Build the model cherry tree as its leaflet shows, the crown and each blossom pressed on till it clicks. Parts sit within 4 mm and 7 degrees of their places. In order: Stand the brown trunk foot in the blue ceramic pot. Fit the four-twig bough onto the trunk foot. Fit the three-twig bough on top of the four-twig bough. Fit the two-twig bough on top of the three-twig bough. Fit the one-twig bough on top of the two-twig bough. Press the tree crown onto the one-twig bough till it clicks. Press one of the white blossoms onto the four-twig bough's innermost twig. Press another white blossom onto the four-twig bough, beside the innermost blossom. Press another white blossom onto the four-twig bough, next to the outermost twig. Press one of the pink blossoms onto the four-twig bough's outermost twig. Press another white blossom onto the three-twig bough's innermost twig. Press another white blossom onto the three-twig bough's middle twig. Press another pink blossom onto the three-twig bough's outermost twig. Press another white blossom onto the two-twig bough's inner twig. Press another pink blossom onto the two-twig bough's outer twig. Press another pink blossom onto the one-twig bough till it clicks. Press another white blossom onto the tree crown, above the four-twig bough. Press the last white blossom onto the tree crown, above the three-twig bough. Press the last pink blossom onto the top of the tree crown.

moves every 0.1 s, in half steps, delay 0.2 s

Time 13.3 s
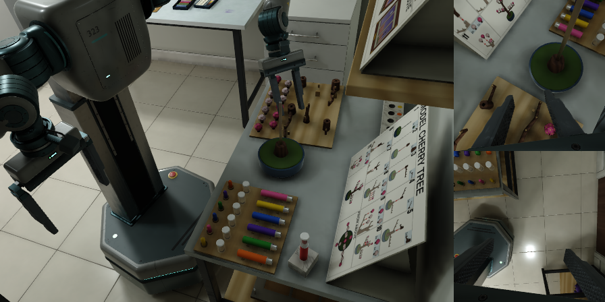C545 R407646367500600500445500417128e328599342 L532684480514590458404501471044e526595592

L596506628498526500500
L594512628500524500500
L593516625500524500500e460516552
L592524627500524498500e472512535
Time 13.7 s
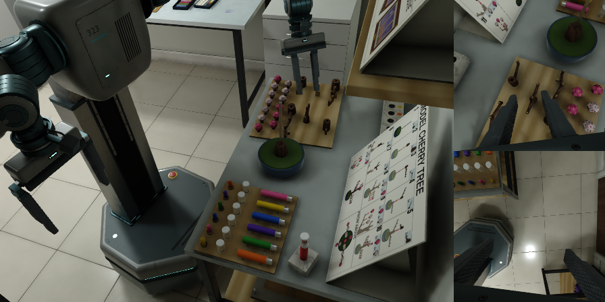C545 R407646367500600500445500417128e328599342 L547684499508589456401500484044e517599607

L588532626500522498500
L585538624500520498500
L575540613500516500500
L562540596500512498500
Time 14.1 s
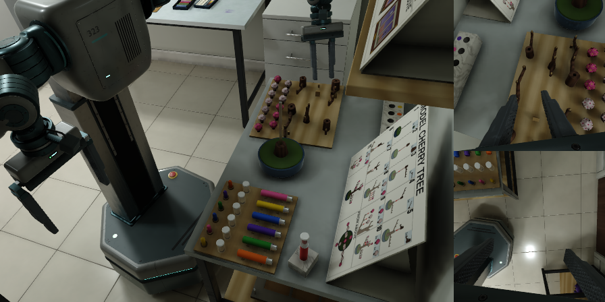C545 R407646367500600500445500417128e328599342 L562688520501589455400500498044e511602614

L547534572
L532528550
L518518529
hold
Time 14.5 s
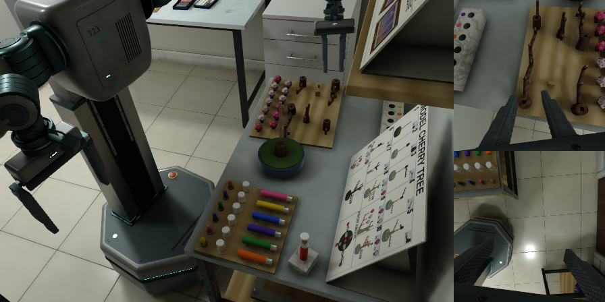C545 R407646367500600500445500417128e328599342 L574695537497589454400500505044e510605615

hold
hold
hold
hold
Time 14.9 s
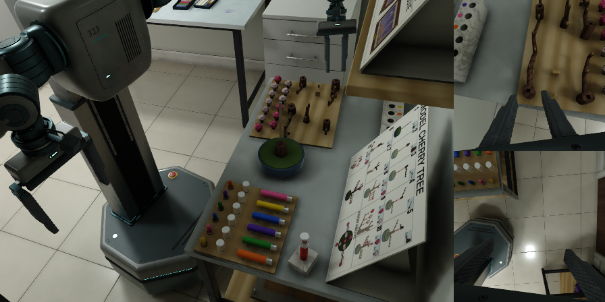C545 R407646367500600500445500417128e328599342 L576697541498589455400501506044e511605614

hold
L498498500
L498498498
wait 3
L497510495500502502500
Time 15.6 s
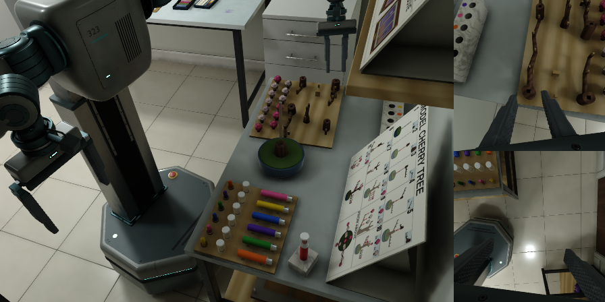C545 R407646367500600500445500417128e329599342 L576697541498589455400501506044e511605614

L497526487
L497548477e528506467
L499560469
L498556471
L497542479
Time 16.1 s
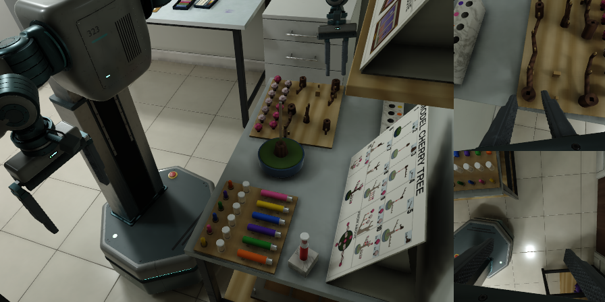C545 R407646367500600500445500417128e328599342 L576701539497589454400500506044e513606612

L496522489
L497508495498500500460
L498500500500500500460
L498500500500500500470
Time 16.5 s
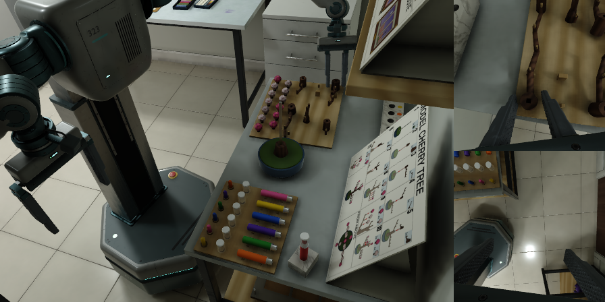C545 R407646367500600500445500417128e328599342 L576710535497589455400500507044e516608607

hold
L498496500
L498486500
L498472500
L496456499
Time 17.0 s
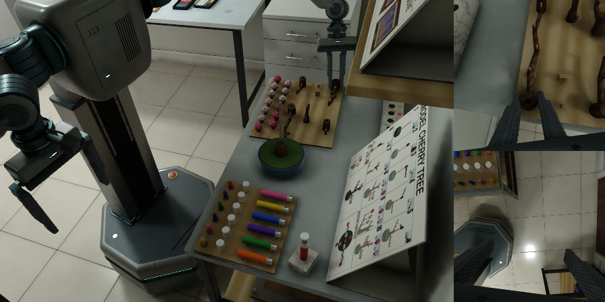C545 R407646367500600500445500417128e328599342 L576710535497589454400500506029e516608607

L493446494500496500500
L484438480500484500500
L471432463500470500500
L459426444500458500500
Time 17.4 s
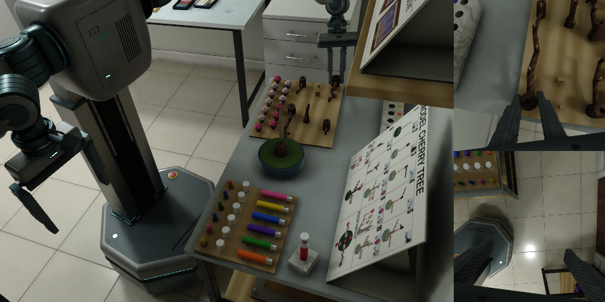C545 R407646367500600500445500417128e328599342 L576703534498589455400500505029e514606610

L450422431500452500500e478476524
L443420424500448500500e487476513
L440422419500446500500
L437424416498444502500
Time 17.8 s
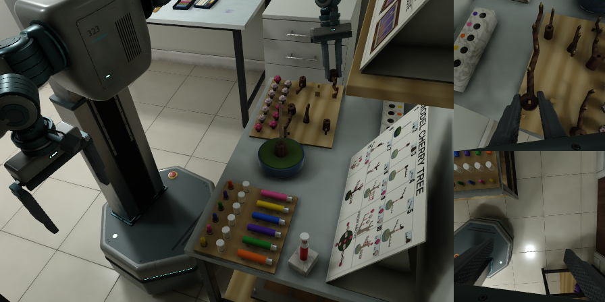C545 R407646367500600500445500417128e328599342 L570693526507589456401500485029e511603615

L435424414498444502500e523488472
L434424411498444502500e534488458
L431424405500444502500
L428422400500444502500
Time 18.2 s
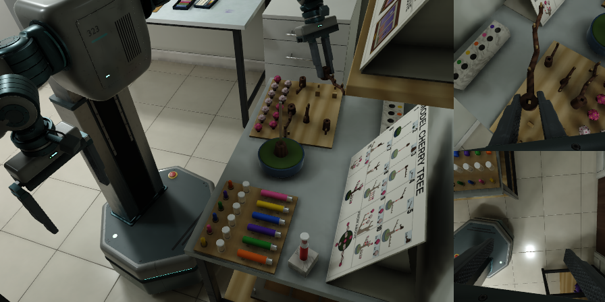C545 R407646367500600500445500417128e328599342 L559679510522589461413500451029e512599612

L425422395500444500500
L424424393500444500500e576440355
L422428390500444500500e572428328
L421432388500446502500e561424311
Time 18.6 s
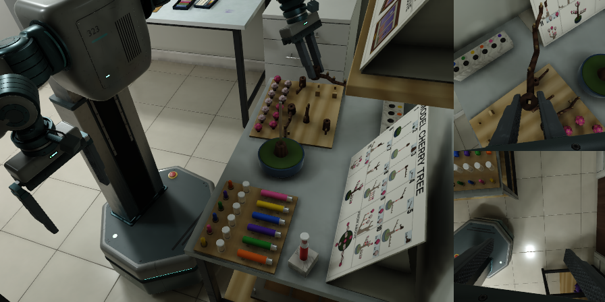C545 R407646367500600500445500417128e329599342 L547666494533590470433500426029e524592594

L419434385500448502500e547424301
L419436385500450502500e528428293
L422440384500452500500e511430295
L425446389500456500500e494440306
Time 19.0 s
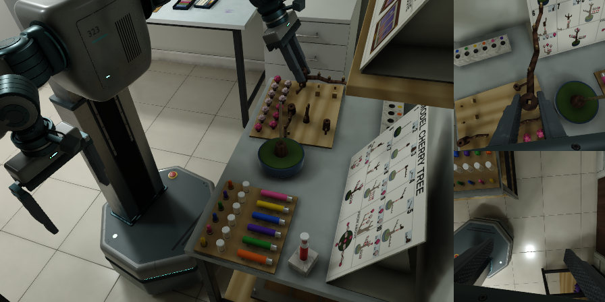C545 R407646367500600500445500417128e329599342 L535655474540590482459500409029e533580562

L432456401498464500500e479440331
L445466418498472500500e473448367
L462478442498480500500
L475488464
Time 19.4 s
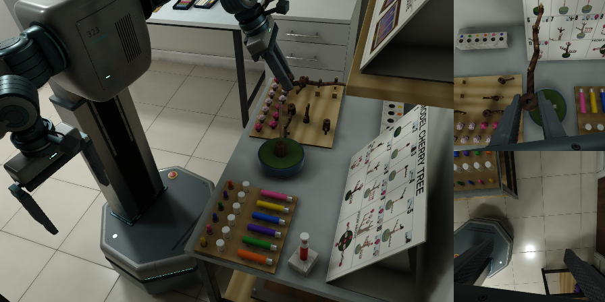C545 R407646367500600500445500417128e329599342 L523646455543590493482501402029e531569532

hold
L495498495498498502500
hold
hold
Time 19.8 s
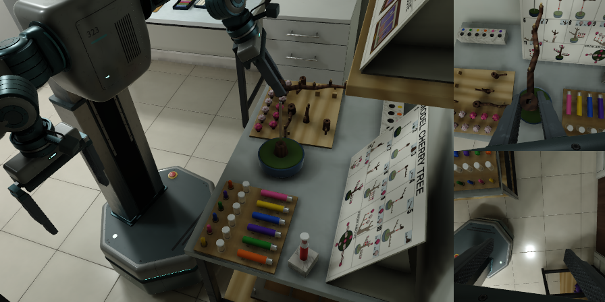C545 R407646367500600500445500417128e329599342 L519644449544590496489500401029e529567525

L500498502500500500500
hold
L501506504502500498500
L505516505
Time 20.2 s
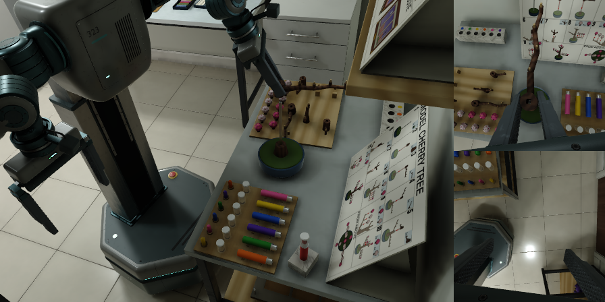C545 R407646367500600500445500417128e328599342 L519644449543590495490500401029e529567525

L505526505503500497500
L505530505
L501526504
L499522504
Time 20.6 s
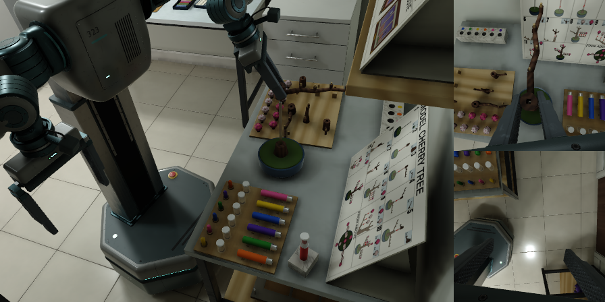C545 R407646367500600500445500417128e328599342 L520648449545589497490501401029e530569524

L499516504
L499514504
L500514502
L500514502
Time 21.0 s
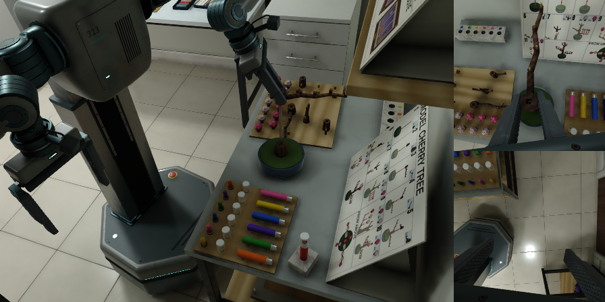C545 R407646367500600500445500417128e328599342 L520651449545589497490502401029e530571523

L500526502
L502538502
L502560502
L502576502e508546481
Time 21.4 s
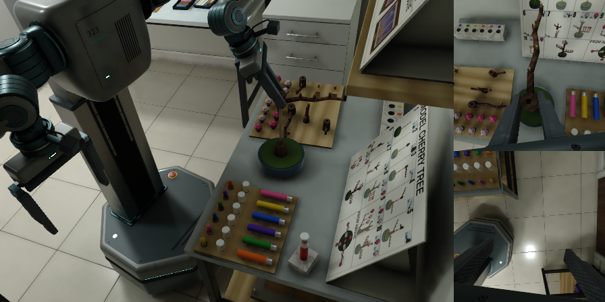C545 R407646367500600500445500417128e328599342 L520654449545589497490502401029e531572523

L502590502e509554479
L502594502e507560477
L502598502e508564481
L502596502
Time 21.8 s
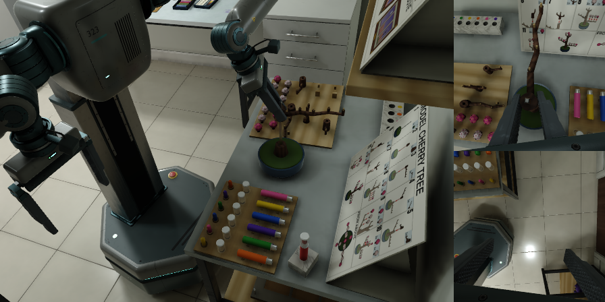C545 R407646367500600500445500417128e328599342 L520669449545589497490502401029e533582519

L502590502
L502578502
L502560502
L502542502
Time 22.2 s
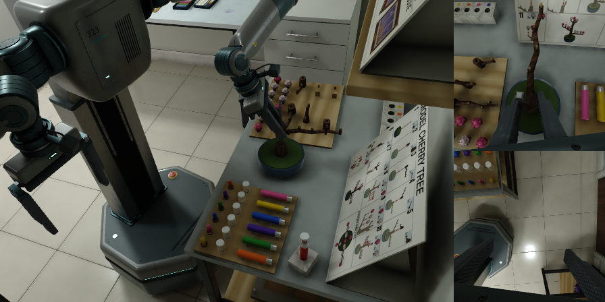C545 R407646367500600500445500417128e329599342 L520685449545589497490502401029e534593516

L502522502
L502510502
hold
hold
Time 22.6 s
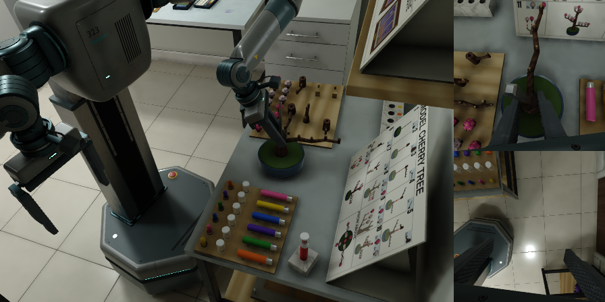C545 R407646367500600500445500417128e329599342 L520690449545589497490502401029e534597516

L502500502500500500516
hold
hold
hold
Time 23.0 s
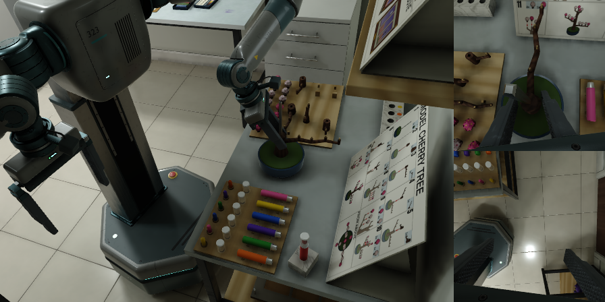C545 R407646367500600500445500417128e329599342 L520691449545589497490502401045e534597516

L495494503
L491484502
L485472505
L477458509502506502500e496468499
